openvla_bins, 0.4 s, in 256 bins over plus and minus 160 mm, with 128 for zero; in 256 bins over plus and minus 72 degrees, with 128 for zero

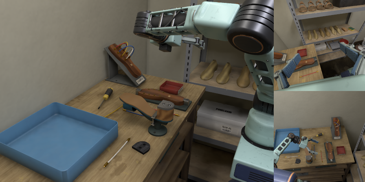R 192 -176 1007, 59 10 80, 79 10 -60, 138. Base. Camera 657, 0 -89 -45

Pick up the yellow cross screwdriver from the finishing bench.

128 128 128 128 128 128 255 172 128 131
